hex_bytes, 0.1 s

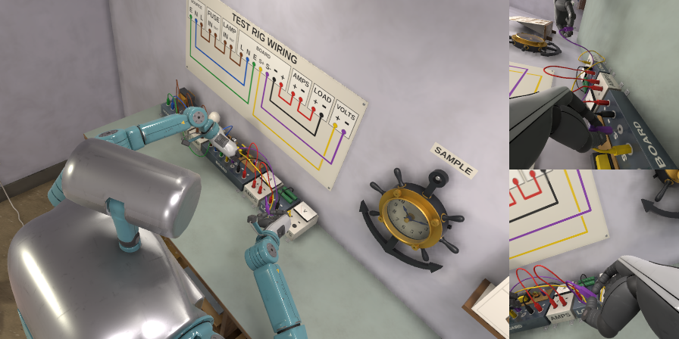R 171 991 737, -31 50 81, 93 0 36, 1, tips 18 35 106, 19 56 108, 6 45 65. L 60 1043 1011, 36 86 36, -77 6 63, 1, tips 14 -34 124, 18 -55 126, 7 -45 62. Base. Camera 1136, 10 73 67, 99 -13 0

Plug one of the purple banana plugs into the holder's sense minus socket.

800800800800800800FF280080080080080080080080080080F80181980680C7FEFF9800800800800800800800800800800800800
